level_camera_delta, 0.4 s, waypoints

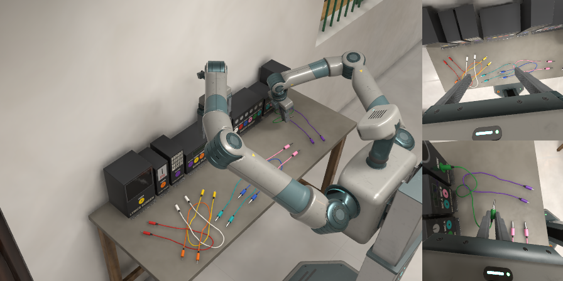R 387 1484 1727, 29 94 18, 53 0 -85, 14. L 36 1224 1370, 0 100 0, 68 0 73, 128. Base. Camera 1580, 1 69 73, 100 -2 0

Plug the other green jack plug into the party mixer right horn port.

R460500505501399500486 L500500501500500500500 B500500500
